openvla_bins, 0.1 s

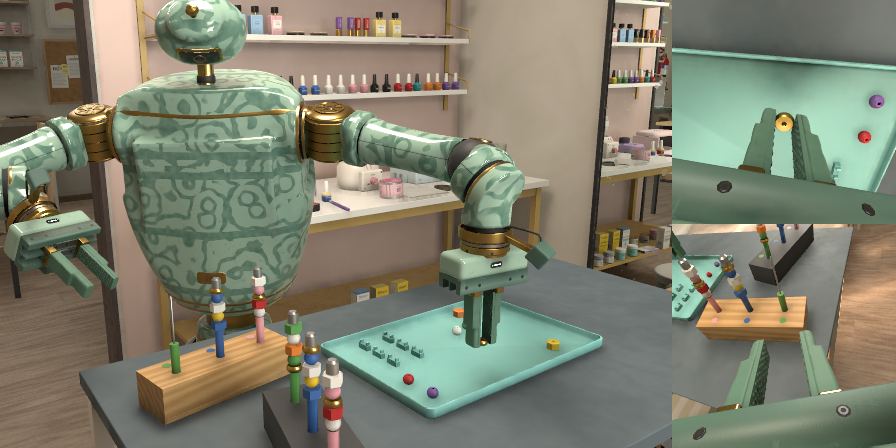R -316 77 851, 74 58 -34, -53 19 -83, 30. L 196 151 873, 2 97 24, -89 12 -43, 17. Base. Camera 410, -1 -97 -23

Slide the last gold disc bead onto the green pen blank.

128 128 128 128 128 128 69 111 123 123 128 115 125 0 128 128 128
